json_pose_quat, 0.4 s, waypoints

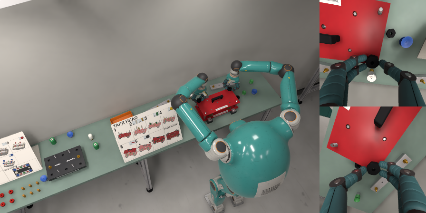R 494 -153 982, 0 1 -100, 83 56 1, 27, tips 0 -22 145, 12 22 147, -12 22 147. L 495 93 981, 1 1 -100, -10 99 1, 27, tips 0 23 146, 12 -21 147, -12 -21 147. Base. Camera -489 721 2639, 52 -18 -83, -38 -93 -4
{"right": {"position": [0.494, -0.153, 0.982], "rotation": [0.001, -0.468, -0.884, -0.004], "gripper": 0.027, "thumb": [0.000, -0.022, 0.145], "index": [0.012, 0.022, 0.147], "middle": [-0.012, 0.022, 0.147]}, "left": {"position": [0.495, 0.093, 0.981], "rotation": [0.006, -0.052, 0.999, 0.004], "gripper": 0.027, "thumb": [0.000, 0.023, 0.146], "index": [0.012, -0.021, 0.147], "middle": [-0.012, -0.021, 0.147]}, "base": [0.000, 0.000, 0.000]}

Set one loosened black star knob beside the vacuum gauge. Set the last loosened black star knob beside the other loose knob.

{"right": {"position": [0.494, -0.152, 0.981], "rotation": [0.001, -0.787, -0.617, -0.003], "gripper": 0.039, "thumb": [0.000, -0.028, 0.145], "index": [0.012, 0.028, 0.147], "middle": [-0.012, 0.027, 0.147]}, "left": {"position": [0.496, 0.093, 0.980], "rotation": [0.002, 0.360, 0.933, 0.009], "gripper": 0.039, "thumb": [0.000, 0.029, 0.146], "index": [0.012, -0.028, 0.147], "middle": [-0.012, -0.028, 0.147]}}
